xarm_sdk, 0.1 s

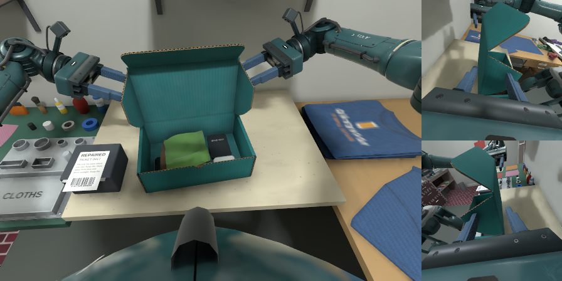R 577 -123 221, -23 91 -33, 97 24 -2, 60. L 536 179 220, -8 -94 -34, -100 8 0, 60. Base. Head -3 48. Camera 108 -4 497, 67 -4 -74, -5 -100 0
right.set_servo_cartesian([576.8, -122.6, 221.0, -177.2, -70.6, 101.3])
right.set_gripper_position(462)
left.set_servo_cartesian([536.2, 178.9, 219.5, 179.2, -70.1, -94.0])
left.set_gripper_position(465)
base.move(0.0, 0.0, 0.0)
head.move(-3.1, 48.0)

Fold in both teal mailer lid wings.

right.set_servo_cartesian([576.1, -119.5, 221.0, -181.2, -70.7, 106.2])
right.set_gripper_position(460)
left.set_servo_cartesian([537.1, 176.4, 219.6, 179.2, -69.6, -93.9])
